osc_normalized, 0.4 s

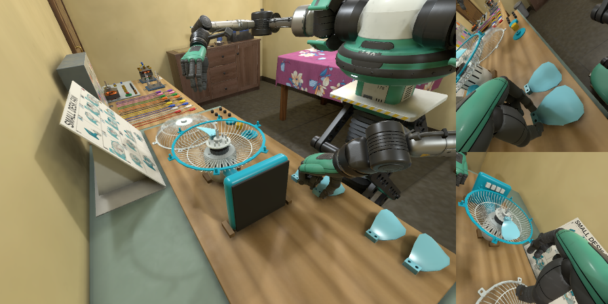R 524 -303 1033, 16 20 -97, 61 75 26, 56, tips 16 11 125, 24 82 126, 6 82 125, -10 41 66, -21 39 60. L 425 136 855, -1 -3 -100, -2 100 -3, 8, tips 15 -29 124, 16 -61 125, 6 -44 72, -10 -40 63, -21 -40 57. Base. Camera 773 372 1246, -36 -74 -57, -87 48 -9

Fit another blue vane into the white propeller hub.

[0.000, 0.000, 0.000, 0.000, 0.000, 0.000, -0.16, 0.000, 0.000, 0.000, 0.000, 0.000, 0.000, 0.000, 0.000, 0.000, 0.000, 0.000, 0.000, 0.000, 0.000, 0.000, 0.095, -0.155, 0.552, -0.006, 0.001, 0.163, 1.00, 0.000, 0.000, 0.000, 0.000, 0.000, 0.000, 0.001, -0.002, -0.024, 0.001, 0.001, -0.025, -0.002, -0.007, -0.014, 0.000, 0.000, 0.000]
